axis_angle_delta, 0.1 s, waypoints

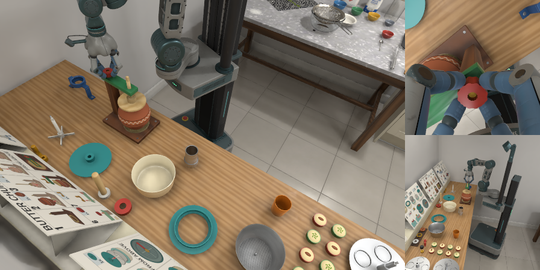R 439 31 257, 0 0 -100, -89 -46 0, 32, tips 0 -25 157, 25 0 157, 0 26 156, -25 0 157. Base. Camera 676 874 921, -42 -46 -79, -80 60 7

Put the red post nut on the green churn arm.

position: 0.0 0.0 0.0; rotation: -0.01 0.00 -1.00 6.4; gripper: 1.6; thumb: 0.0 0.3 -0.1; index: -0.8 -0.1 -0.3; middle: 0.0 -0.6 -0.2; ring: 0.8 -0.1 -0.3
base: 0.0 0.0 0.0
